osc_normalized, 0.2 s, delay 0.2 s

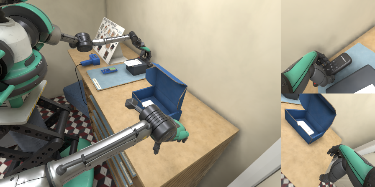R 556 -311 935, 0 1 -100, 83 55 0, 75, tips 15 2 124, 21 91 125, 4 92 125, -13 92 121, -27 92 108. L 672 481 855, 2 0 -100, -94 -34 -2, 41, tips 16 -19 124, 20 -75 125, 3 -75 125, -13 -74 122, -28 -71 109. Base. Camera 385 -575 1366, 20 76 -61, 98 -20 7

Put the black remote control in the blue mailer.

[0.000, 0.000, 0.000, 0.000, 0.000, 0.000, -0.57, 0.000, 0.000, 0.000, 0.000, 0.000, 0.000, 0.000, 0.000, 0.000, 0.000, 0.000, 0.000, 0.000, 0.000, 0.000, -0.067, -0.164, 0.214, -0.002, 0.005, -0.018, 0.46, 0.000, 0.000, 0.000, 0.000, 0.000, 0.000, 0.000, 0.000, 0.000, 0.000, 0.000, 0.000, 0.000, 0.000, 0.000, 0.000, 0.000, 0.000]
